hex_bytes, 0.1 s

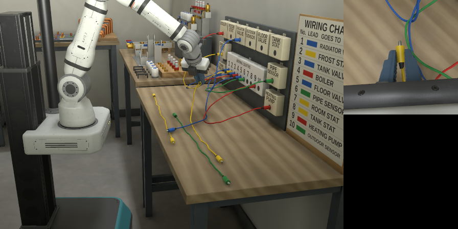R 124 394 1543, 27 82 50, 87 1 -49, 12. Base. Camera 526, 0 33 94, 100 0 0

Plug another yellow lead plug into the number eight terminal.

84A88E8087777FC8B1FEF800800800
